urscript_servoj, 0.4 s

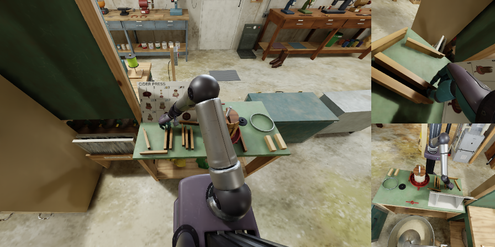R joints -17 55 4 87 56 40 -116, 521 281 29, -1 0 -100, 0 100 0, 4, tips 15 32 125, 16 60 126, 7 43 75, -10 40 66, -22 39 59. Torso joints 696. Base. Camera 16 153 773, 59 -2 -81, -3 -100 0
servoj([-0.2901, 0.9622, 0.0656, 1.5138, 0.9710, 0.6919, -2.0215])
rq_move(243)
set_thumb([0.015, 0.032, 0.125])
set_index([0.016, 0.060, 0.126])
set_middle([0.007, 0.043, 0.075])
set_ring([-0.010, 0.040, 0.066])
set_little([-0.022, 0.039, 0.059])
set_torso([0.696])
set_base([0.000, 0.000, 0.0000])

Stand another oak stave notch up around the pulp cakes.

servoj([-0.2859, 0.9741, 0.0714, 1.5113, 0.9749, 0.6838, -2.0310])
rq_move(255)
set_thumb([0.015, 0.038, 0.125])
set_index([0.017, 0.052, 0.126])
set_little([-0.021, 0.039, 0.059])
set_base([0.000, 0.000, -0.0001])
